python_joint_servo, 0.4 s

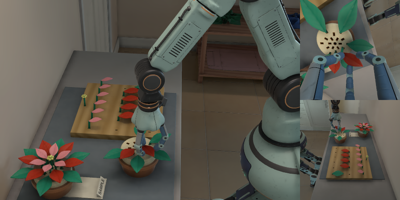R joints -15 15 120 -1 36 -109, 375 107 140, 0 3 -100, -56 83 2, 36, tips 0 -25 146, 23 13 147, -24 12 147. Torso joints 254. Base. Camera 318 1021 976, 5 -81 -59, -100 -7 2
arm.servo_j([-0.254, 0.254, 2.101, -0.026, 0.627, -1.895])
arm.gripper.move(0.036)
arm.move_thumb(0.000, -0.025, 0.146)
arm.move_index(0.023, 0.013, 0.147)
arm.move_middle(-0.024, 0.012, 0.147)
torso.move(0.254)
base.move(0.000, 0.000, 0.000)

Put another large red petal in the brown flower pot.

arm.servo_j([-0.219, 0.291, 2.088, 0.068, 0.624, -2.005])
arm.gripper.move(0.031)
arm.move_index(0.020, 0.012, 0.146)
arm.move_middle(-0.019, 0.013, 0.146)
